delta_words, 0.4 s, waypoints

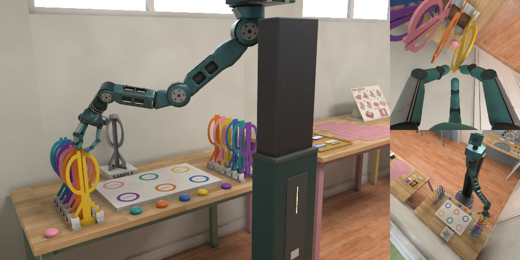R -451 365 1360, -35 91 -24, 56 0 -83, 25, tips 0 -21 152, 18 10 152, -18 10 152. Base. Camera 1416, -1 22 98, 100 2 0

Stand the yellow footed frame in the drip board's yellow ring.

R left 15 down 31 near 16 cw 1 close 11t500507500i496498500m504498500 B500500500
